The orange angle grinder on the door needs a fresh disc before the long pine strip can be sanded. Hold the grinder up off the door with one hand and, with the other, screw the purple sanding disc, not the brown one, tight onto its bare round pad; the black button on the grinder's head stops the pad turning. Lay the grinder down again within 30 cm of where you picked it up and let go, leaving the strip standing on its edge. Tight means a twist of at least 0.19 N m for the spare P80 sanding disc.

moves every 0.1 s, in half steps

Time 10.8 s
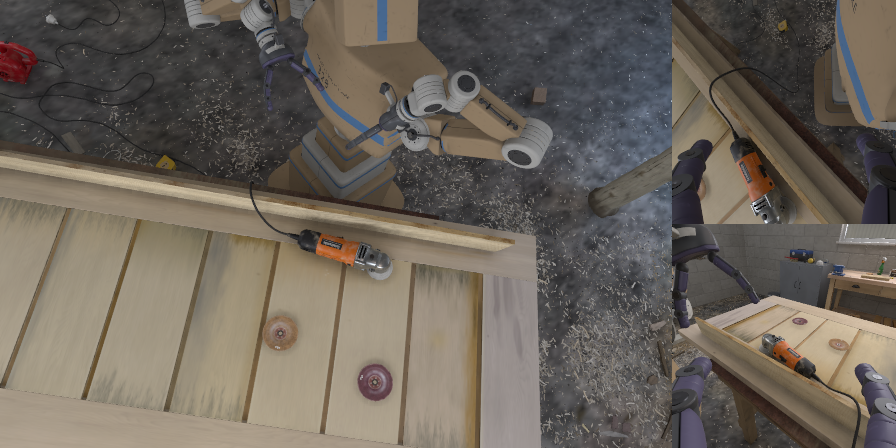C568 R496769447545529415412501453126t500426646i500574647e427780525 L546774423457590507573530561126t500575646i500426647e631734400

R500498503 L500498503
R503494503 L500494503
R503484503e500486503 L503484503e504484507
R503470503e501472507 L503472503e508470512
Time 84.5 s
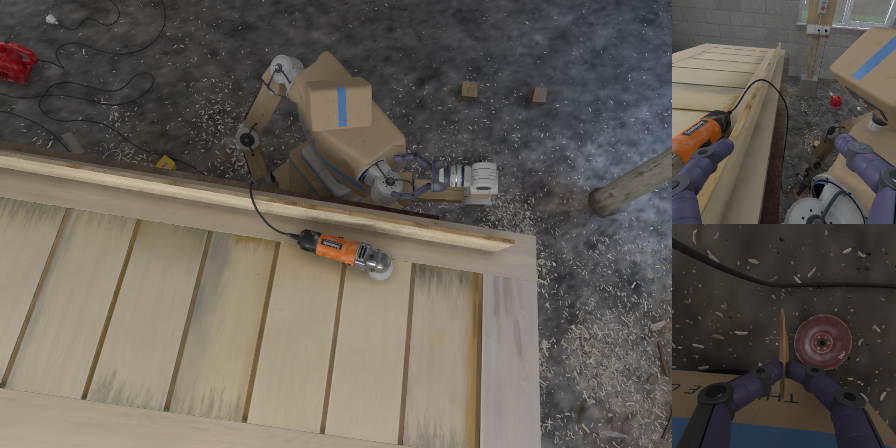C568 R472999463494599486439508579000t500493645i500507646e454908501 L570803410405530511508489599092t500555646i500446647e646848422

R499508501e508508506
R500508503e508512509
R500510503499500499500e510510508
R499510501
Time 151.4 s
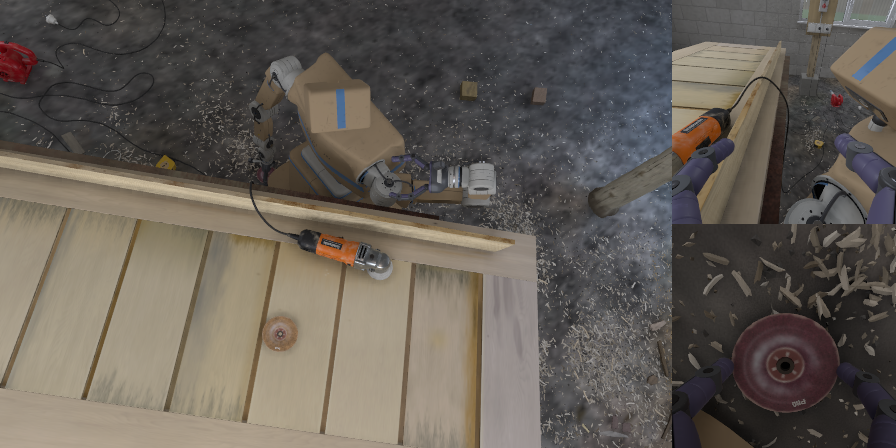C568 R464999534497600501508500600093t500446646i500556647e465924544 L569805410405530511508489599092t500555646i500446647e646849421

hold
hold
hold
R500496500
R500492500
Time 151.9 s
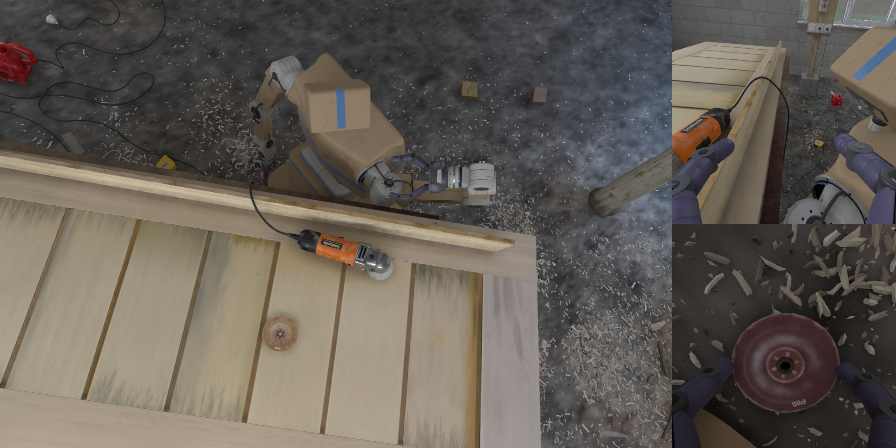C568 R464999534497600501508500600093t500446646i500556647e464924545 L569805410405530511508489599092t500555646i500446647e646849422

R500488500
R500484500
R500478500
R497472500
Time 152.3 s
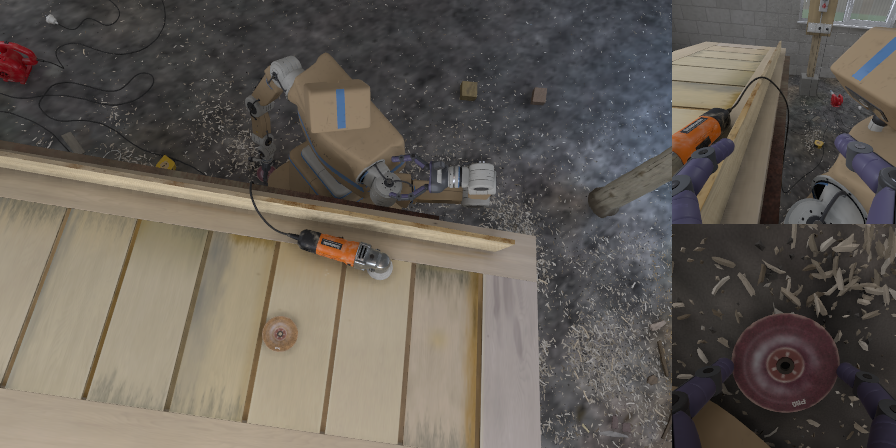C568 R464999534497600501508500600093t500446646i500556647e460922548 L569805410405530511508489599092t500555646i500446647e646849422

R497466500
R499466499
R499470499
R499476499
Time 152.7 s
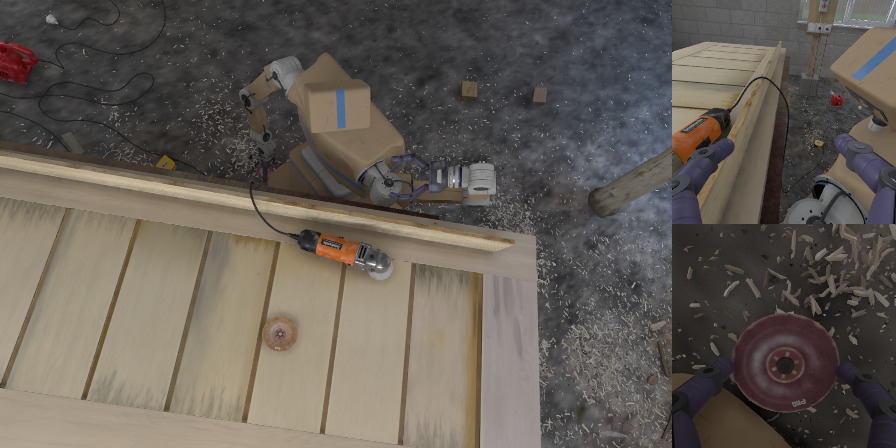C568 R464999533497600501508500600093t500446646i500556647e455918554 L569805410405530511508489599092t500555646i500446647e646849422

R497486500
hold
hold
hold
R500496500 L501496501
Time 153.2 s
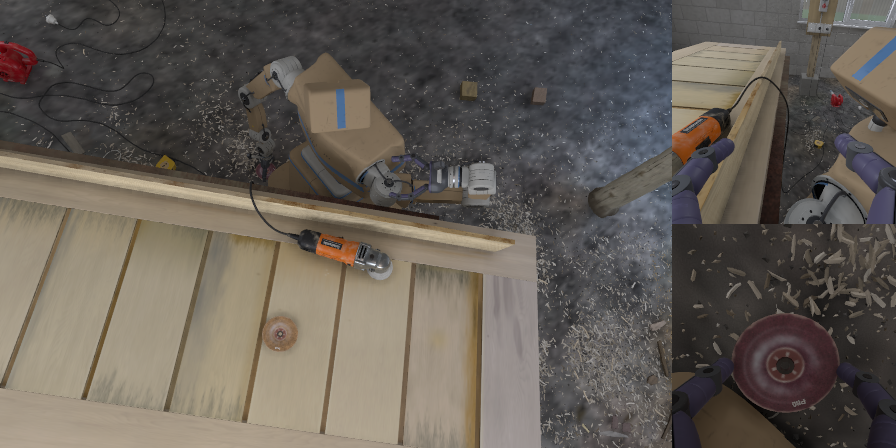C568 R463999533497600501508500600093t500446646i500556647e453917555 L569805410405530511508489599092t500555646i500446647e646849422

R500492500 L503492503
R499486499e501486499 L503486503e503486503
R499478499e504478496 L503478503e505478509
R499472499e506472495 L503472503e507470510
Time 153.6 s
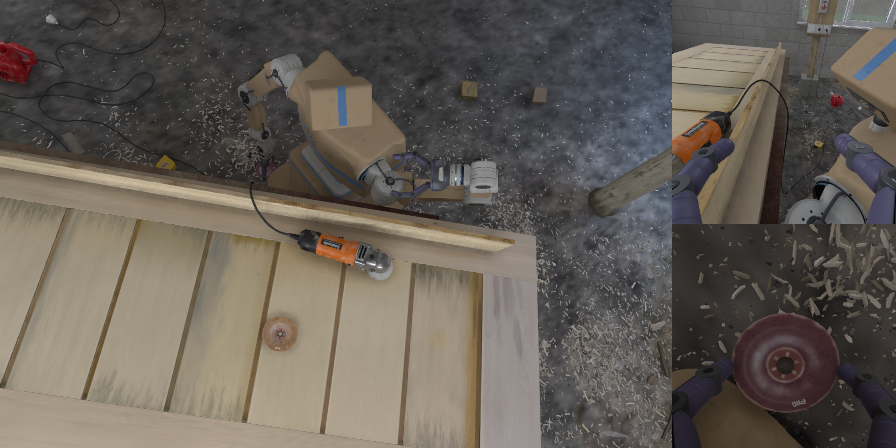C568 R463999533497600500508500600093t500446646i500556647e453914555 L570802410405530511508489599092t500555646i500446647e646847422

R499466501e503466497 L501466504e507464507
R499458499e504460499 L500458503499500501500e508456509
R500454500e503456500 L501454501e508452509
R500450500e500452503 L501448501e507448507
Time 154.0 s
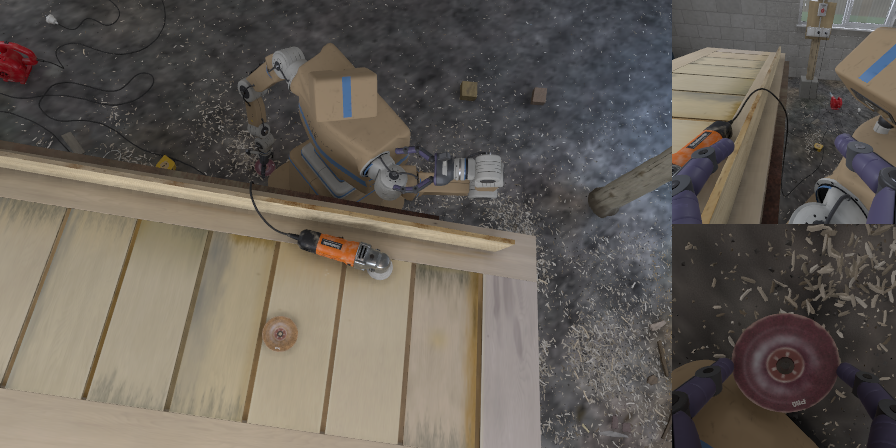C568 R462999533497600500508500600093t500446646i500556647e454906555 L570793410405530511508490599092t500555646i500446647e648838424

R500446500e498450507 L503444503e507444505
R501448501e500452506 L503448503e507446505
R501456501e503456500 L501456501e507452507
R501458499e504458499 L501458501e507454507
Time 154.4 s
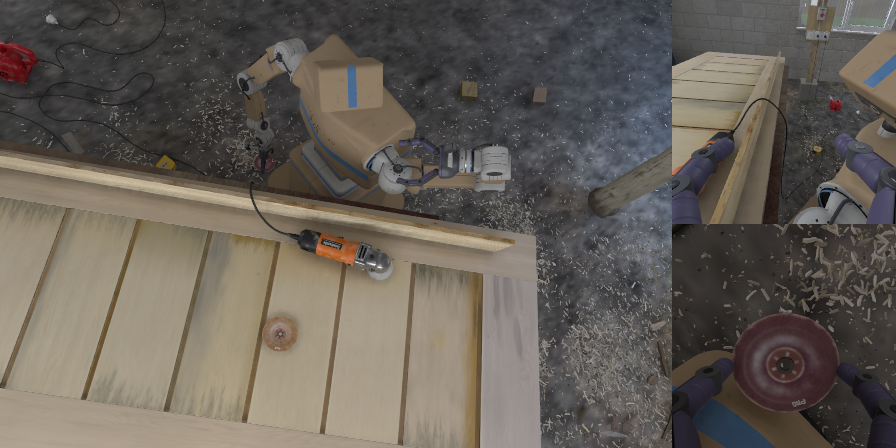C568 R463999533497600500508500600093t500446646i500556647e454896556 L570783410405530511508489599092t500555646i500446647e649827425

R501458499e504460499 L501458501e505456506
R499458501e504458499 L501458501e507456507
R499458501e504458499 L500456503e507454507
R500460500e504460499 L500458503e505456506
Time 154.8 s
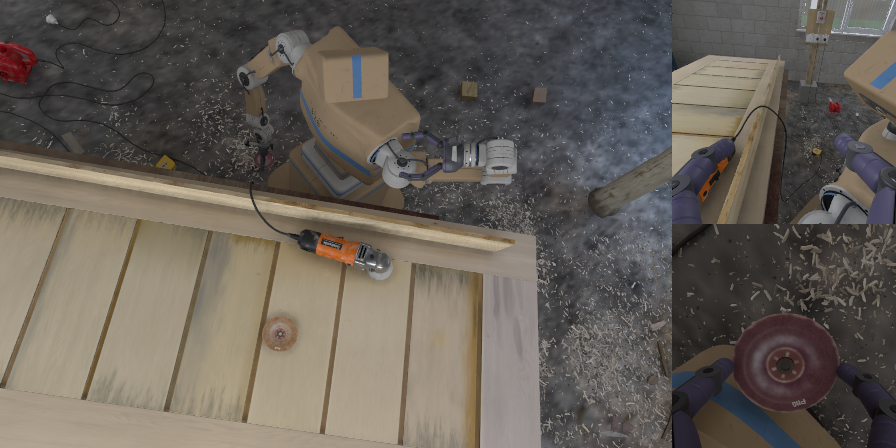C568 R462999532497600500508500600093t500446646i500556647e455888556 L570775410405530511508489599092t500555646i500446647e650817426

R500458500e504460499 L501458501e505456506
R501458501e506458497 L501460501e505458506
R501456501e504456499 L503456503e507454505
R500456500e504458499 L501456501e505454506
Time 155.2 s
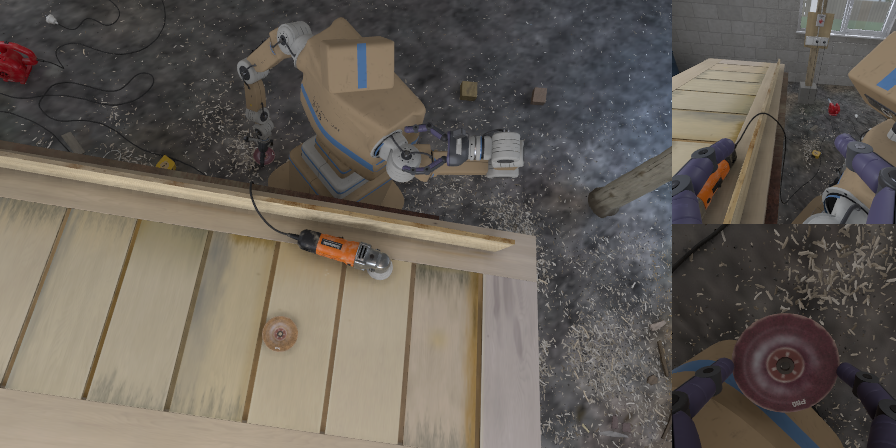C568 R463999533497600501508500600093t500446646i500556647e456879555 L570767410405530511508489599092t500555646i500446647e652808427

R500458500e504458499 L500456503e505454506
R501458499e504460499 L500458503e504456504
R503458500e504458499 L501458501e506456503
R501454501e503456500 L501454501e506452503
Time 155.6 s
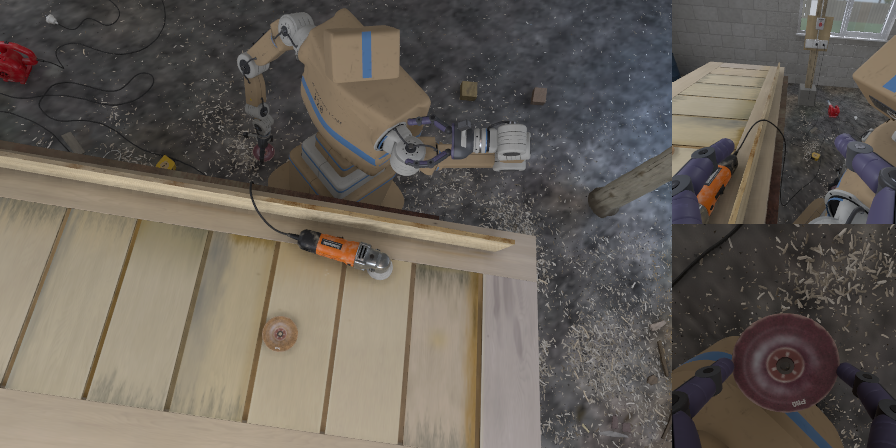C568 R463990532497600500508500600093t500446646i500556647e457870555 L570757410405530511508489599092t500555646i500446647e653798428

R501456501e503456500 L501454501e504452504
R500456503e503458500 L500456503e504454504
R501458501e504458499 L500458503e506456503
R500458500e506458497 L501458501e506456503
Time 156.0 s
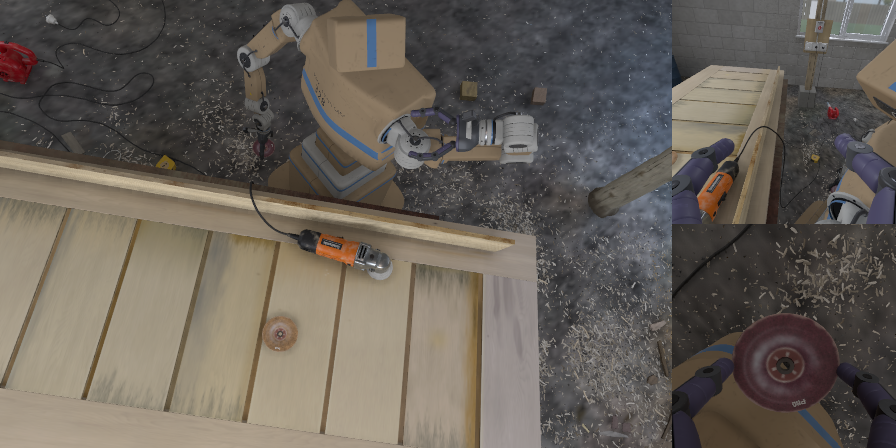C568 R463982533497600500508500600093t500446646i500556647e457861555 L570749410405530511508490599092t500555646i500446647e654788429

R500456500e503456497 L501454501e504454502
R500456500e501456499 L501454501e503454503
R500456500e503458500 L500456503e504454504
R501456501e503458500 L500456503e503456503
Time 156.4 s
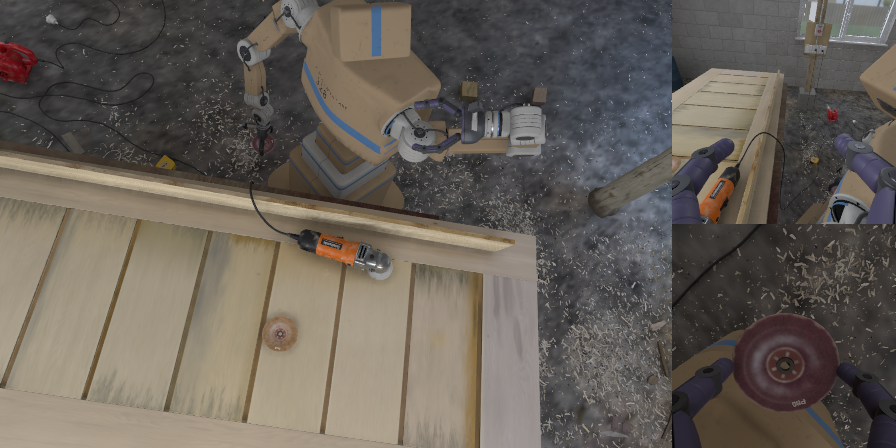C568 R463972533497600501508500600093t500446646i500556647e458852555 L570739410405530511508489599092t500555646i500446647e654779429

R501454501e501456501 L500454500e503452500
R501458501e504458499 L500458500e504456502
R501458501e504458496 L500458503e503456503
R501454501e501454499 L500452503e503452503
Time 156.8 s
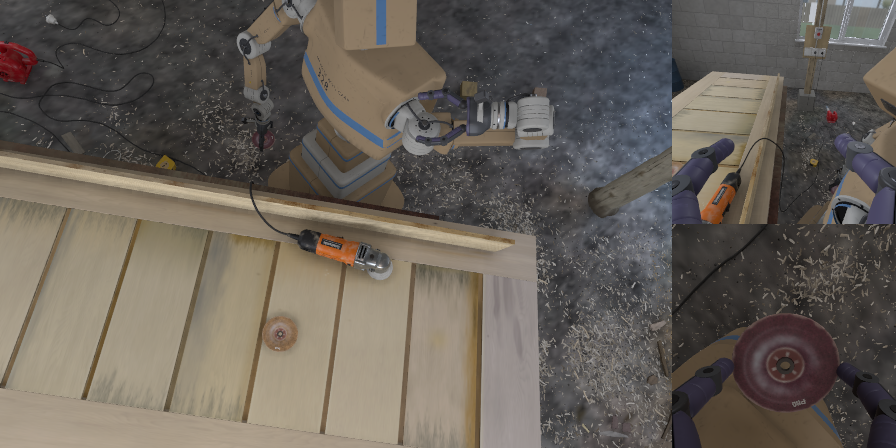C568 R463963533497600500508500600093t500446646i500556647e459843555 L569730410405530511508490599092t500555646i500446647e655769430

R500454500e501456499 L501454501e501452501
R500456500e504458499 L500456500e503454500
R501456501e503458500 L499454501e503454500
R501456501e500456500 L500454503e503454500
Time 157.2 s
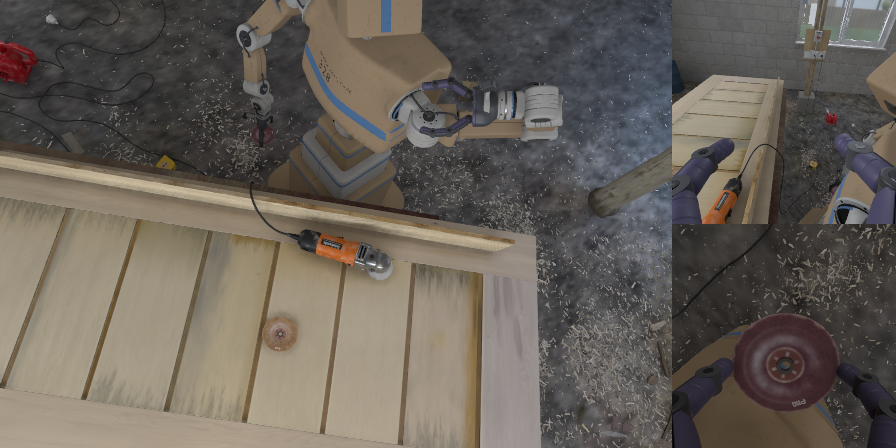C568 R463954533497600501508500600093t500446646i500556647e459833555 L569721410405530511508490599092t500555646i500446647e656759430

R499458501e501460499 L500458503e501458501
R500458500e503460497 L500460503501500499500e501458501
R501456501e501458499 L500458500e503456500
R501458501e503458497 L500458500e503458500
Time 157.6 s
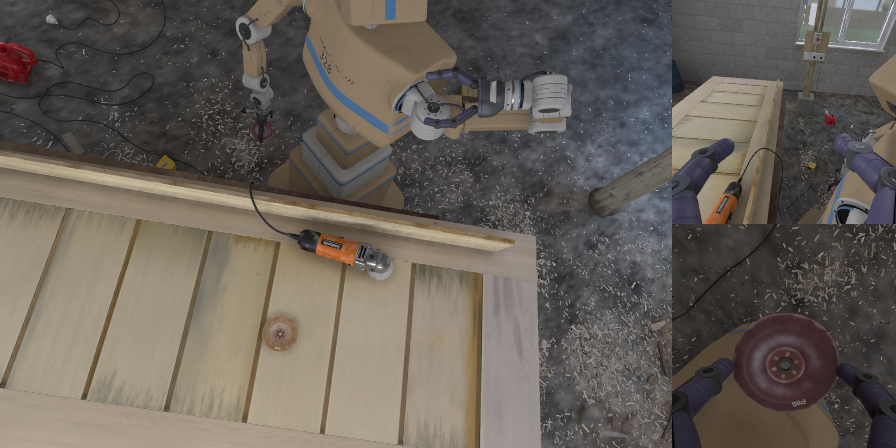C568 R463945533497600500508500600093t500446646i500556647e460824554 L569712410405530511508489599092t500555646i500446647e656750430

R501462501e507462493 L499460501e503460503
R500468500e512466489 L500466503e503464506
R500476500e509474492 L501474501e504474504
R501480501e503482497 L501480501e501482501
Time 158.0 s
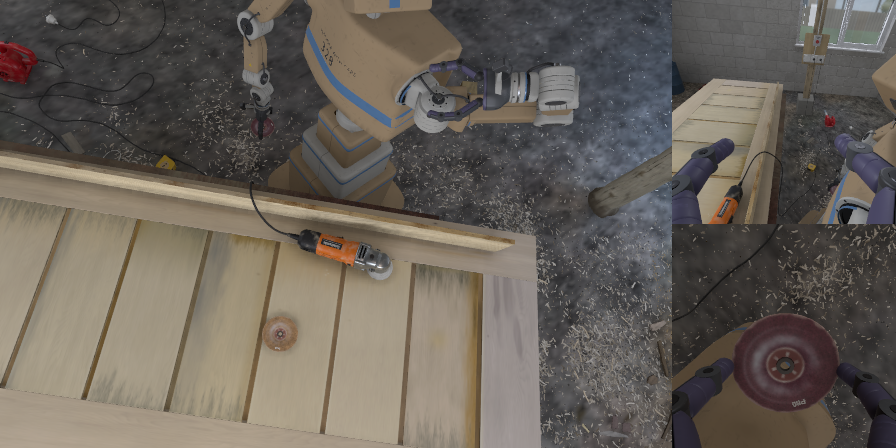C568 R463940533497600501508500600093t500446646i500556647e461817553 L569706410405530511508489599092t500555646i500446647e657742431

R501488501e499490501 L499486501
Re499496501
hold
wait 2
R499492501 L501492501
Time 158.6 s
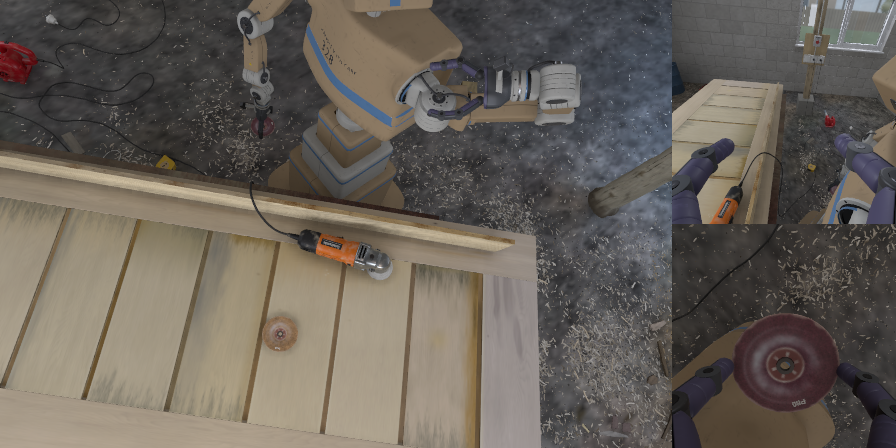C568 R463939533497600501508500600093t500446646i500556647e461816553 L569705410405530511508489599092t500555646i500446647e657741431

R499480501e499482499 L501482501e501486499
R500466500e502466496 L500466503e501470499
R500452500e500454497 L500452503e501456499
R500444500e493448504 L500444503e500450494
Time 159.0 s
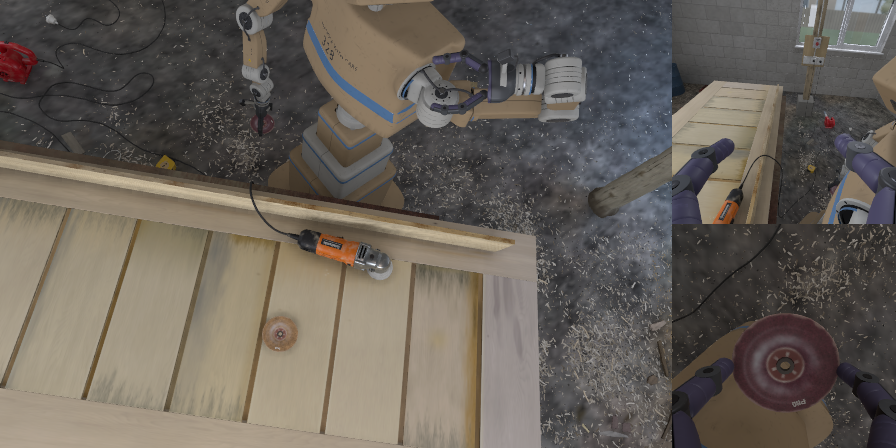C568 R463932533497600500508500600093t500446646i500556647e461809553 L569699410405530511508489599092t500555646i500446647e657735430

R500444500e490448507 L500444503e500450494
R499454501e499456501 L500452503e501456499
R500456500e500458500 L501454501e501458499
R501456501e500458500 L501454501e501458499
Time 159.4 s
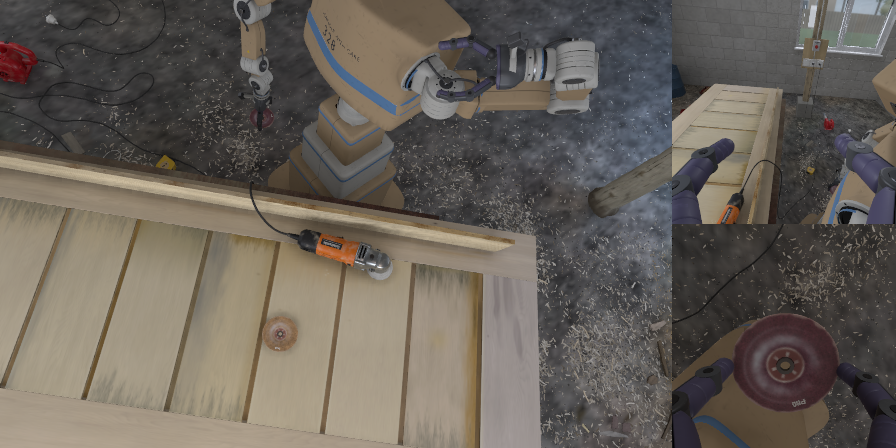C568 R463922533497600500508500600093t500446646i500556647e460800554 L569689410405530511508489599092t500555646i500446647e657725429

R501458501e500458497 L499458501e501460499
R500458500e500458497 L499458501e500460500
R500458500e501460499 L500458503e500462500
R500458503e501460499 L501458501e500460500
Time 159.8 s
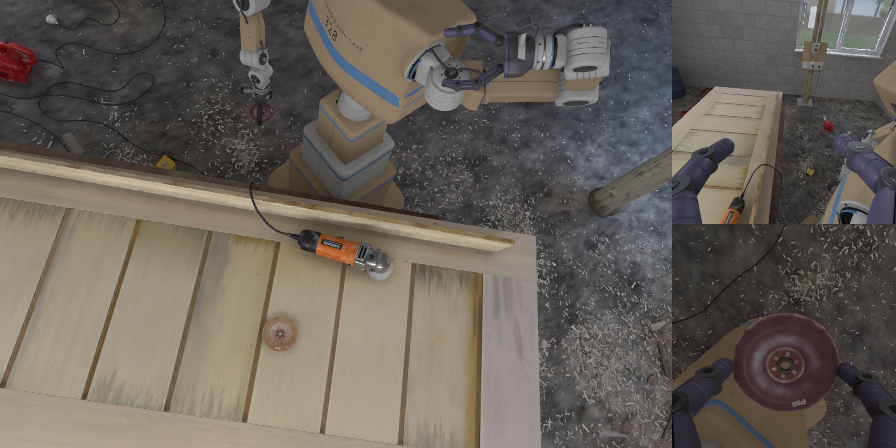C568 R463913533497600500508500600093t500446646i500556647e460791553 L569680410405530511508489599092t500555646i500446647e657716429

R500460503e504460496 L500460503e503462500
R500470500e512468489 L499470501e503470503
R500484500e510482491 L499484501
hold
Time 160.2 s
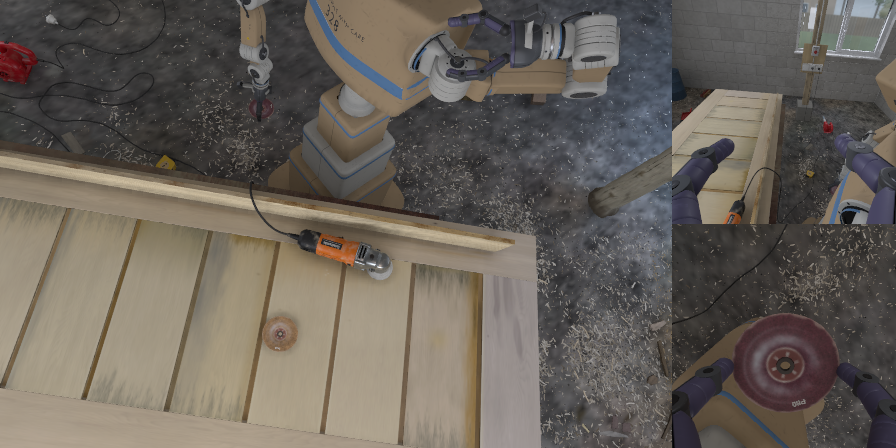C568 R463907533497600500508500600093t500446646i500556647e462784552 L569674410405530511508489599092t500555646i500446647e658710430

L501496501
hold
hold
R501496501 L500498503524492497500e500510476
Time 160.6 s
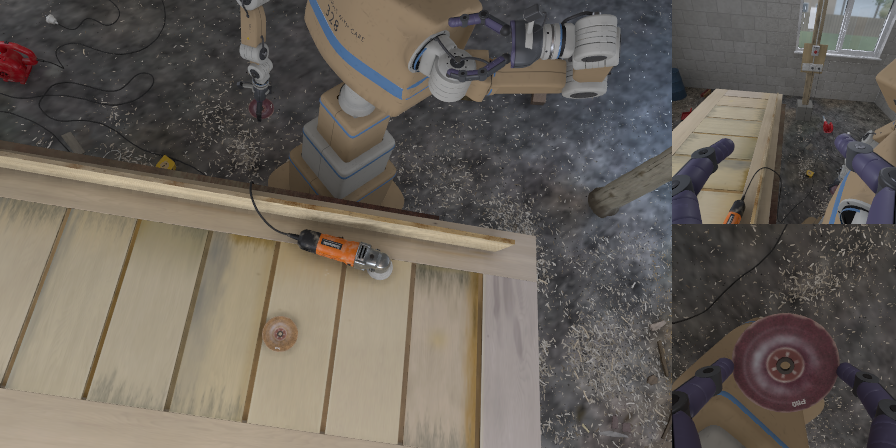C568 R463907533497600501508500600093t500446646i500556647e462784552 L569674410405530511508489599092t500555646i500446647e657710429

R501494501 L500498503554482494500e498516456
R500492500 L499496501581474491500
R499488499 L499496501598468489500
R500486500 L500498503603468488500
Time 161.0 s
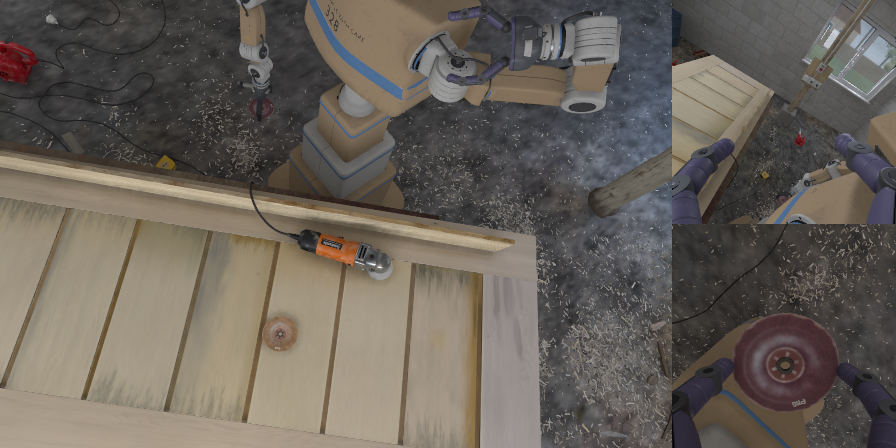C568 R464906533497600501508500600093t500446646i500556647e460783553 L569674410405530511493447585092t500555646i500446647e657712422

R499480501 L500498503608466488500
R499466499 L500496503608466488500
R497450494497500497500 L500496503607466487500
R493434477489500497500 L500498503607466487500
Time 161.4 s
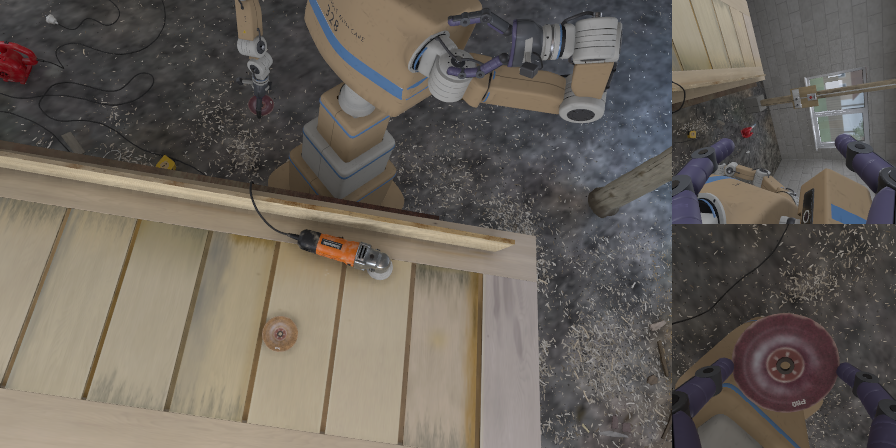C568 R463899532497600500508500600093t500446646i500556647e455779557 L569674410405530511471405510092t500555646i500446647e656713417

R485422457480498496500 L500498503610464487500
R477424439475498496500 L500498503607466487500
R475432428471498494500 L500496503605466488500
R473432422468496494500 L501496501608466488500
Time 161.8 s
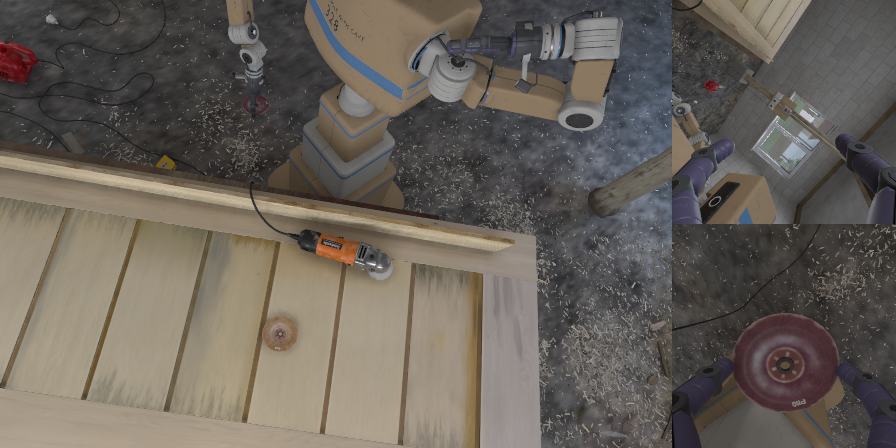C568 R460886522500599486508514599093t500446646i500556647e448769564 L569674410405530511470425441092t500555646i500446647e655713412

R474434424468494494500 L501498501607466487500
R475430425466494496500 L500498503607466487500
R476430430466494496500 L500498503607466487500
R478428431466492496500 L501496501608466488500
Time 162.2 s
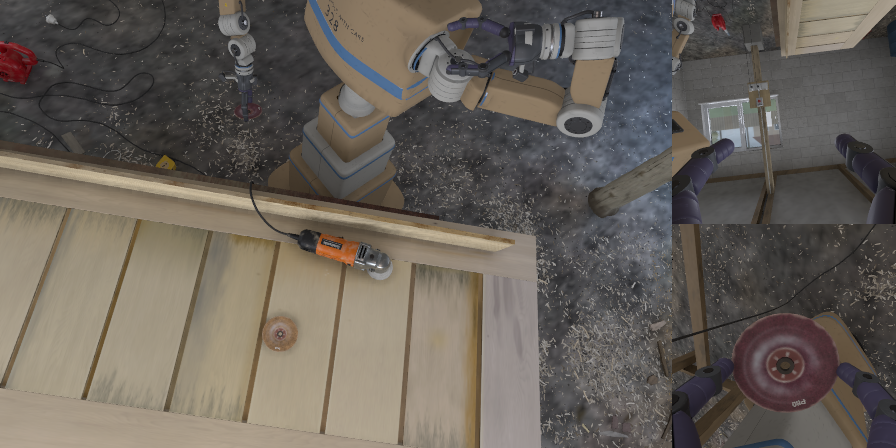C568 R454870504504592461504539592093t500446646i500556647e444763568 L569674410405530511490502401092t500555646i500446647e653712408

R478424431468490497500 L501496501610466487500
R479422432468488497500 L500498503608466488500
R480422437469488499500 L500498500601468489500
R483420440469488499500 L498498489570480493500
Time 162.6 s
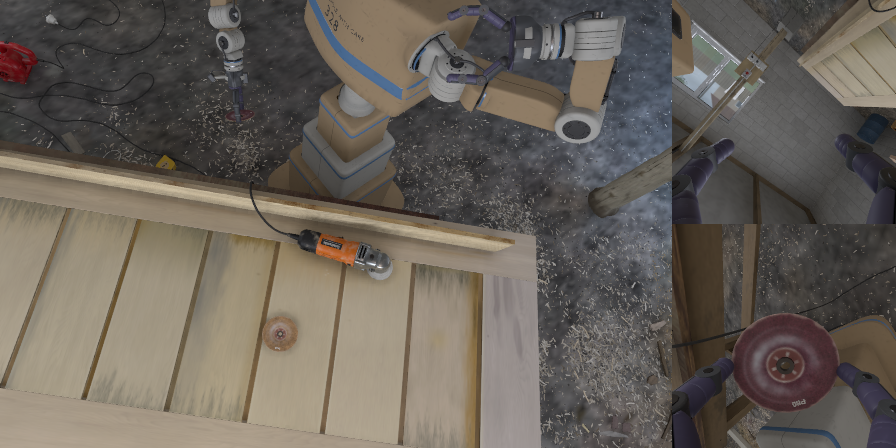C568 R450856490510582443499557582093t500446646i500556647e441758570 L569674410405530511512566425092t500555646i500446647e651712404

R483418440469486499500 L493496474540492499500
R486416443469486499500 L485498457530498503500
R484414444470486500500 L482500441531498504500e485512468
R486410446469484501500 L479504432535496503500e487514474
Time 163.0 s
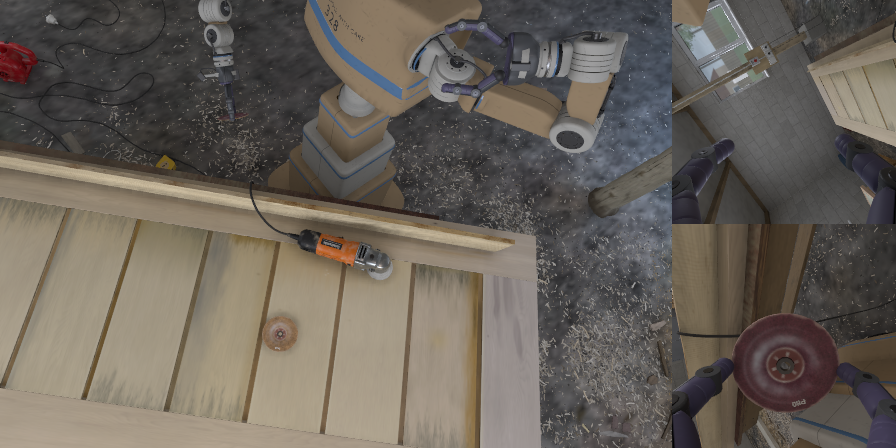C568 R446835475517566427491575565093t500446646i500556647e439753570 L566674401404525515516588455092t500555646i500446647e648713397

R488412448470482503500 L479508432535494503500
R491410451470480503500 L478514437535492503500
R492406453470480503500 L475520434537492502500
R494408457471480504500 L475528434537492499500
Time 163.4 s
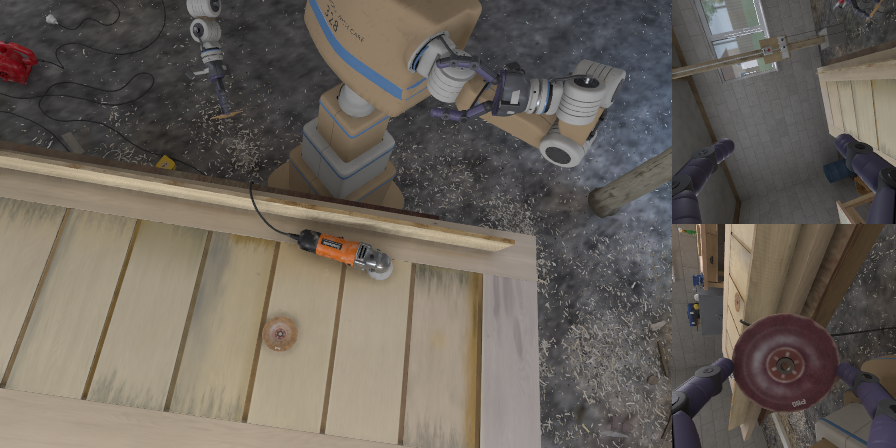C568 R444816464527550417481587546093t500446646i500556647e437750569 L561677386403519517516597481092t500555646i500446647e644717390

R494404457470478506500 L475534434536492497500
R496402460470476506500 L473540435536490495500
R498400462470476506500 L473546435536490495500
R499402466471476507500 L473552438534490493500
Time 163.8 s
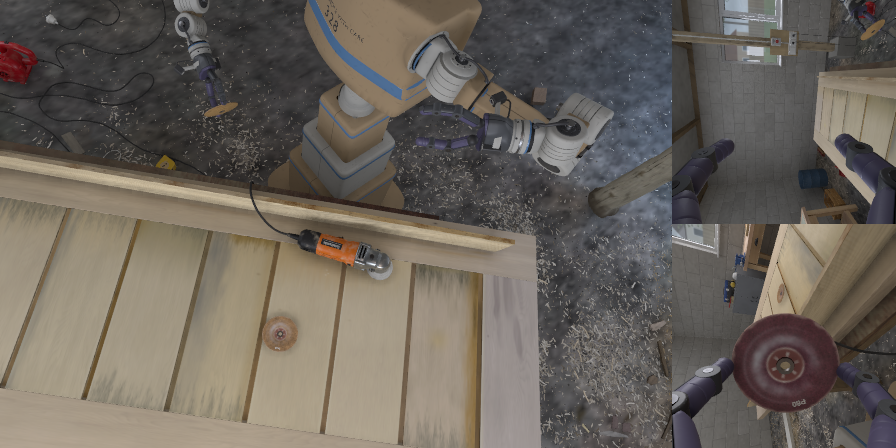C568 R443796455539533414471593523093t500446646i500556647e434746565 L555686371403517517519598508092t500555646i500446647e642721388

R500404470473476509500e483474469 L474556442534488493500
R503406473476474509500 L474562445534488490500
R504406475474474510500 L476568449533488489500
R504408478474474510500 L477576451533488489500
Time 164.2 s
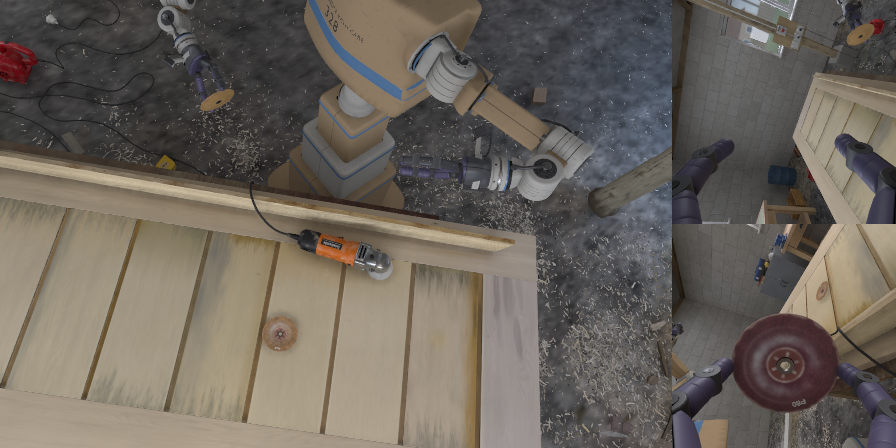C568 R444775448553520418463593499093t500446646i500556647e431741558 L549700358403520514524591534092t500555646i500446647e642723387

R504410480475474512500 L478580455533488489500
R505410482477474513500 L479586459533488486500
R508410485477474513500 L482590465532488485500
R508414488478472515500 L486592470529488484500
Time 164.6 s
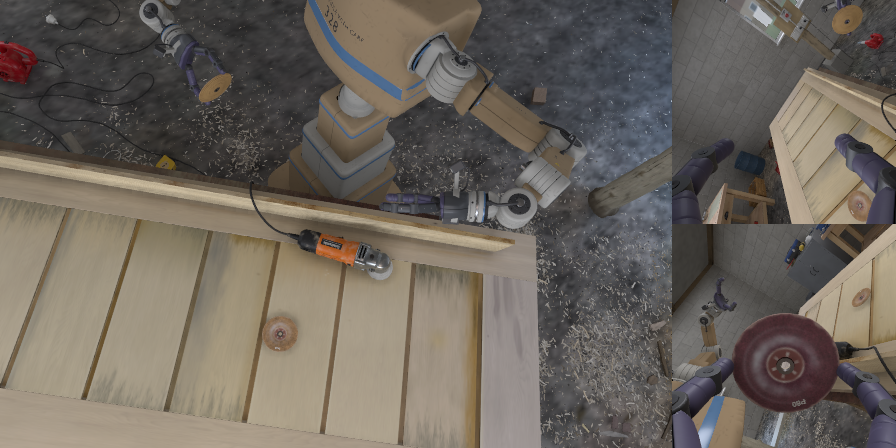C568 R445759445565513425457588478093t500446646i500556647e428734550 L545717350404525513527579555092t500555646i500446647e641723387

R508414490478472515500 L487598474529488482500
R508418490479472516500 L490600480531488480500
R507422493481474515500 L492604485529488479500
R507438496485478513500 L496604490527488479500
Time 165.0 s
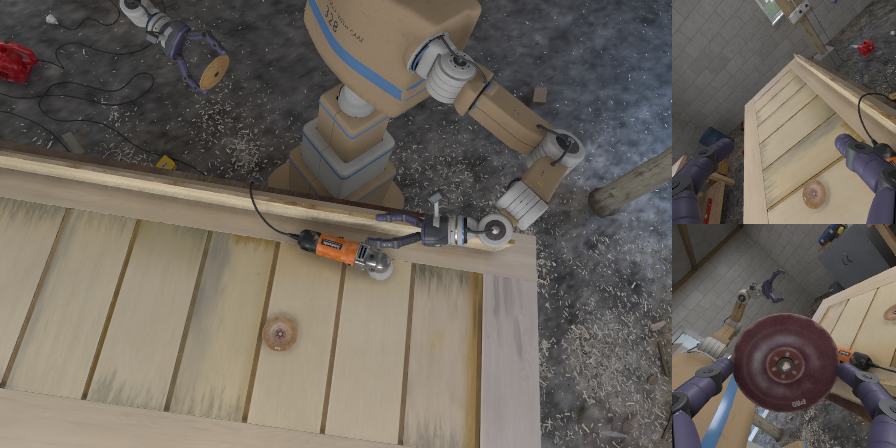C568 R447740442579511440455577454093t500446646i500556647e428725539 L542742343407536511532558575092t500555646i500446647e640723385

R506456500490486509500 L499598496525490480500
R503476503496492504500 L501580501521492484500
L503558506513494488500
L503528506506496492500
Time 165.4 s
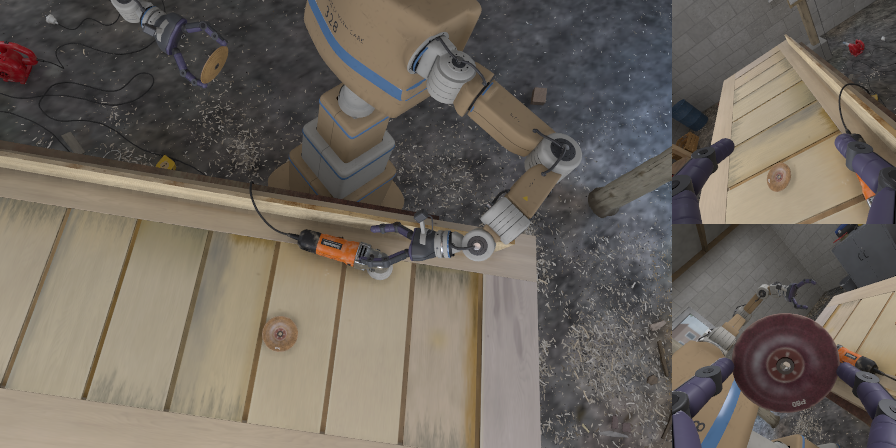C568 R448734441583512445455572448093t500446646i500556647e428721535 L542760342411545512533542585092t500555646i500446647e638723383

hold
hold
hold
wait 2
R503498506 L501494504
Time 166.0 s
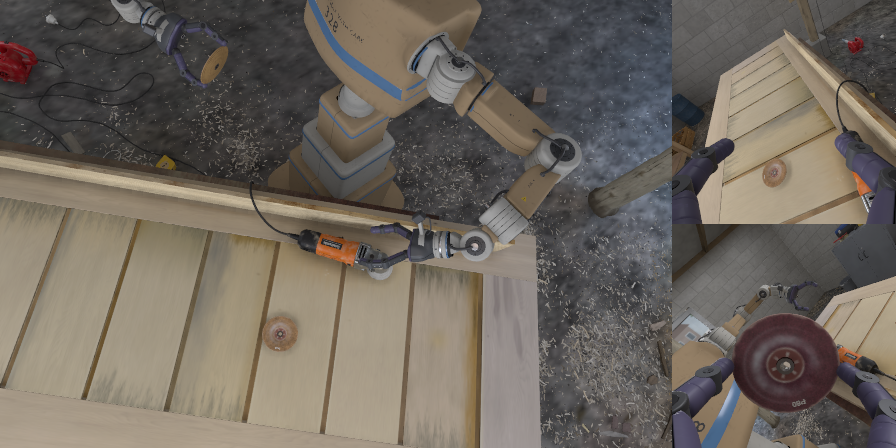C568 R448734441583512445455573448093t500446646i500556647e428721535 L542761342412546512533541585092t500555646i500446647e638723383

hold
hold
hold
L501520504504500496500
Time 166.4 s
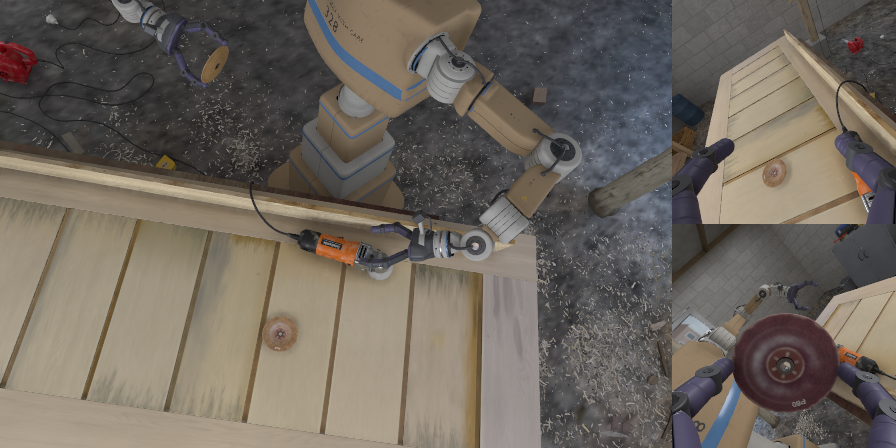C568 R448734442583512445455573448093t500446646i500556647e428721536 L543761343412546512533541585092t500555646i500446647e638723383

L502544509510498488500
L506572513516494482500
L512594516520494477500
L517602519521494476500
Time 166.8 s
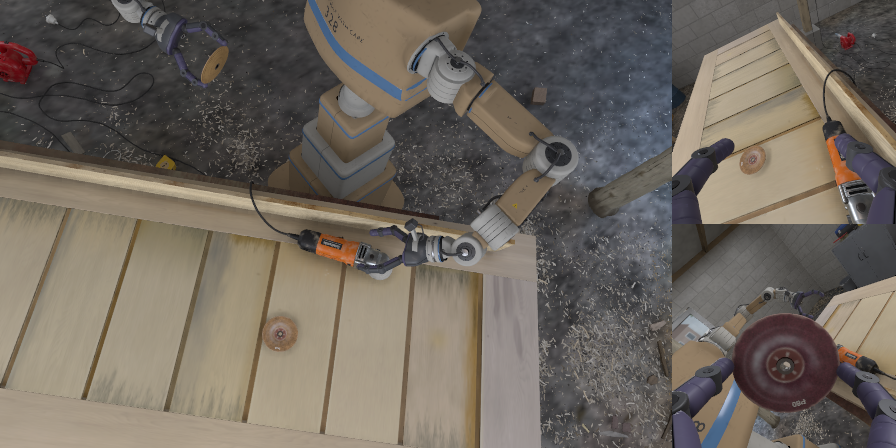C568 R448734442583512445455573448093t500446646i500556647e428721535 L544776344418555515535527590092t500555646i500446647e636723381

L522600524522492474500
L526600528521492473500
L530596533520494474500
L534594537518494475500
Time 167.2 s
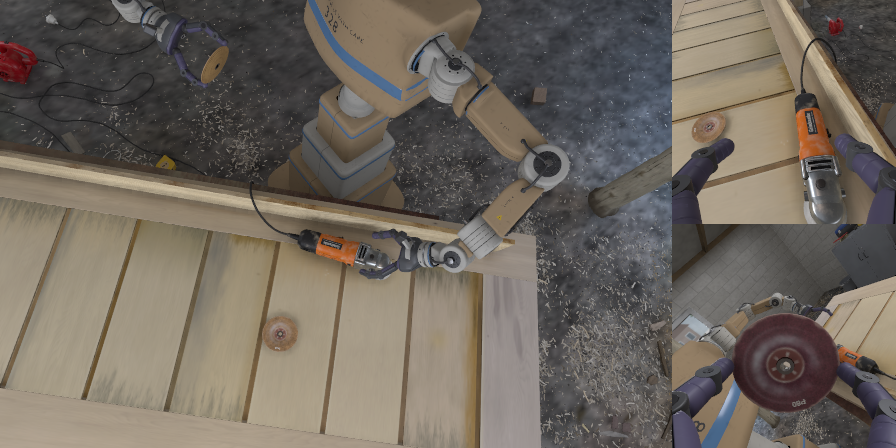C568 R448734442583512445455573448093t500446646i500556647e428721536 L549798350428566521533506594092t500555646i500446647e632724377

L532592538517492477500
L520594536514494482500
L504596531509496486500
L492576524
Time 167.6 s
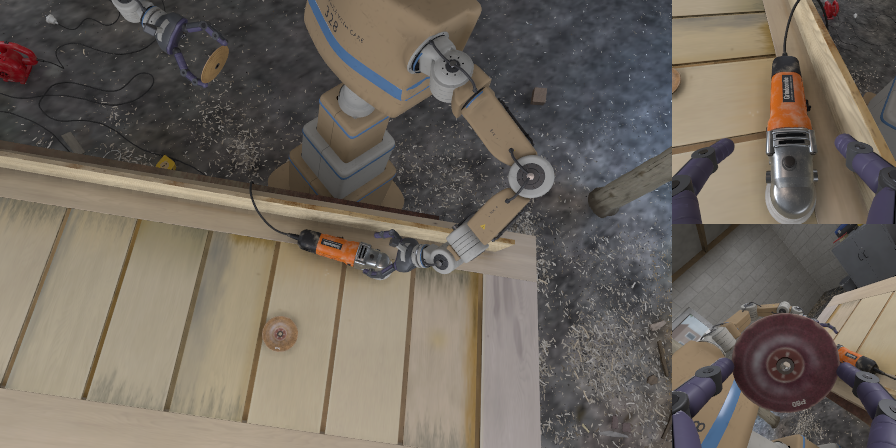C568 R448734442583512445455573448093t500446646i500556647e428721536 L554817356436572525530493595092t500555646i500446647e625727373

L487550515500498497500
L491524508
L497506506
hold
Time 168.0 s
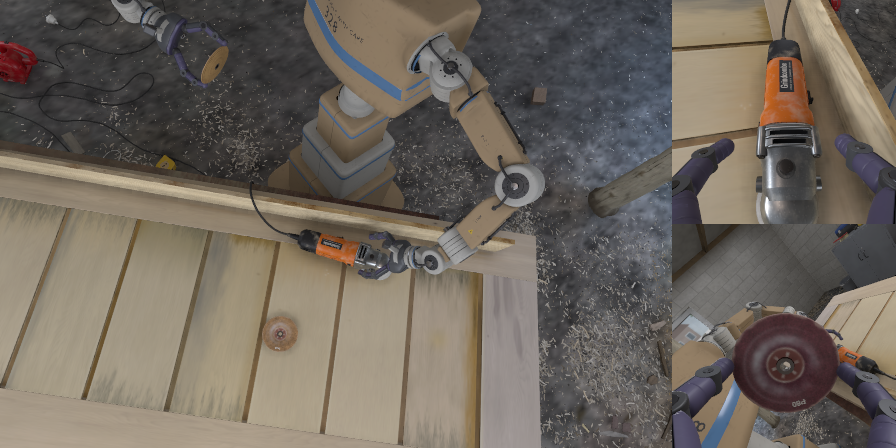C568 R448734442583512445455573448093t500446646i500556647e428721536 L552827358437573526528491595092t500555646i500446647e622730371

hold
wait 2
L501496501
L500496500
hold
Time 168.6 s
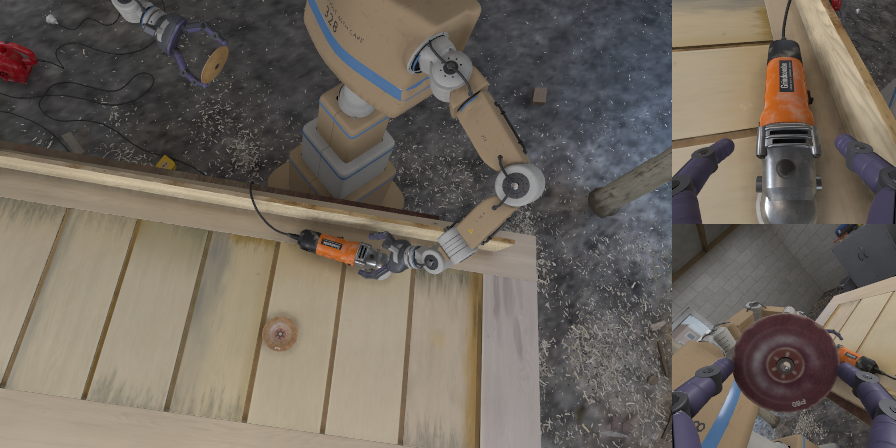C568 R448734442583512445455573448093t500446646i500556647e428721536 L552827358437573525528491595092t500555646i500446647e622730371

hold
hold
L494508508
L487520512
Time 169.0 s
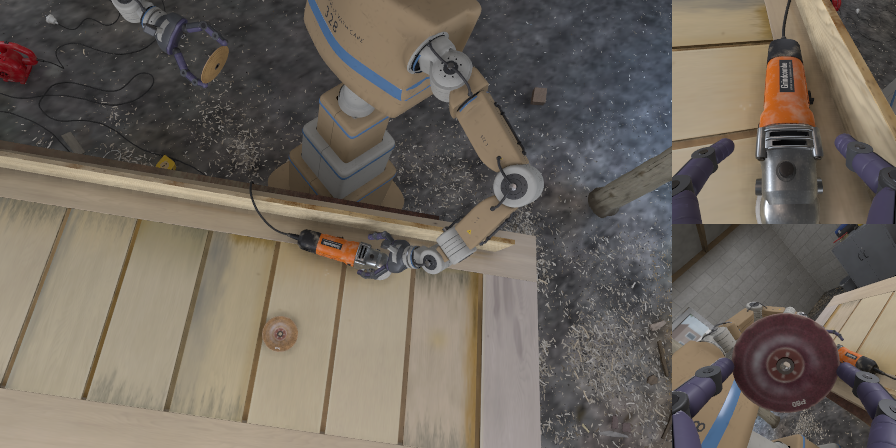C568 R448734442583512445455573448093t500446646i500556647e428721536 L551828359437573526528491595092t500555646i500446647e621731370

L478530515501500499500
L475534514
L472534517
L472534517
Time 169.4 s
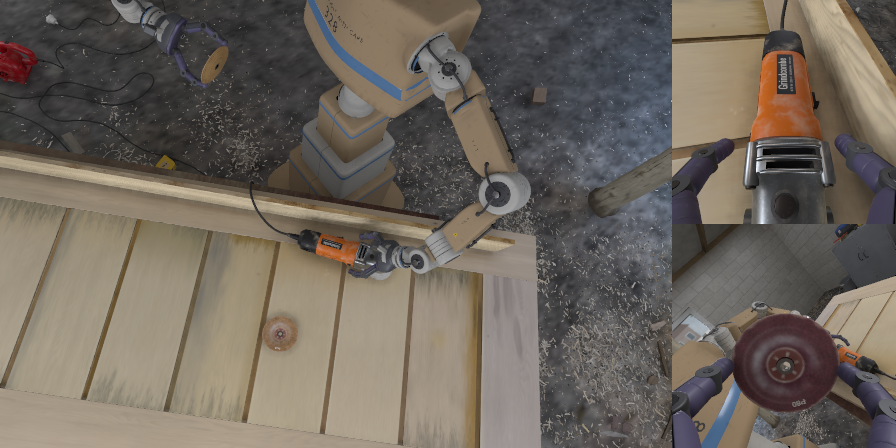C568 R448734442583512445455573448093t500446646i500556647e428721536 L546835361438574526529490595092t500555646i500446647e615735368

L471532516
L471530516
L478522512
L487514509
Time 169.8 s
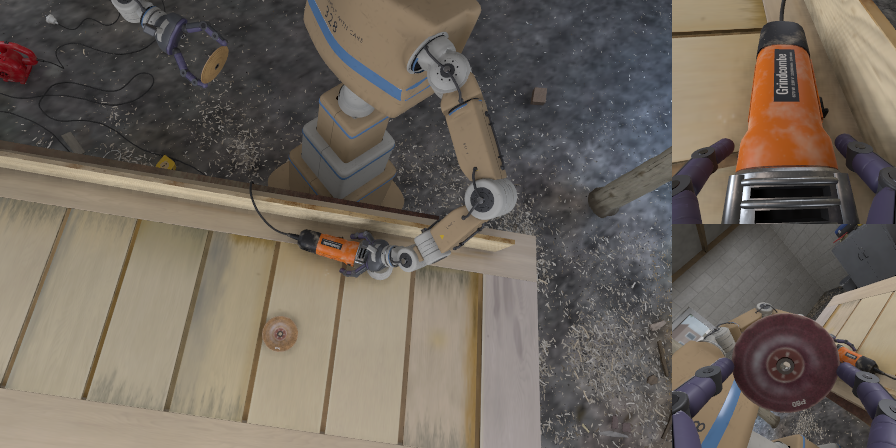C568 R448734442583512445455573448093t500446646i500556647e428721536 L540842364438574526528490595092t500555646i500446647e609741367

hold
hold
hold
Lt500495500i500505500
hold
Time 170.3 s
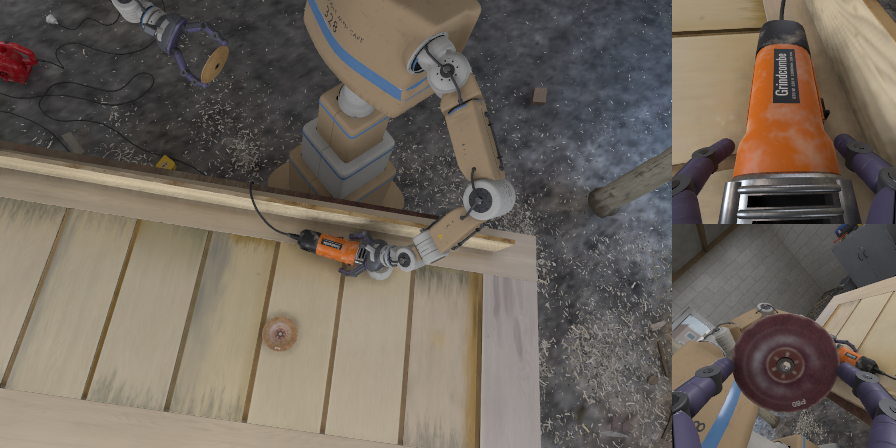C568 R448734442583512445455573448093t500446646i500556647e428721536 L540843364438574526528490595088t500553646i500448647e608742367

Lt500495500
Li500505500
Li500505500
Lt500499500i500505500
